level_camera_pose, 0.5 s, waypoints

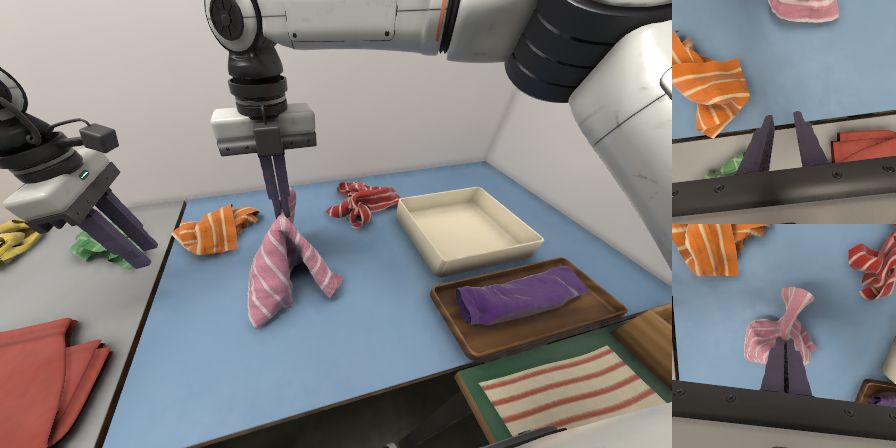R -95 267 335, 0 100 -1, 97 0 26, 2. L -337 320 283, 13 99 4, 24 1 -97, 30. Base. Head -15 42. Camera 438, 0 67 74, 100 0 0
R476567334500600499597500526002 L416580321513599504524501403030 B500500500 E500500

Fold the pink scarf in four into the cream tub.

R475581330500600500596500526000
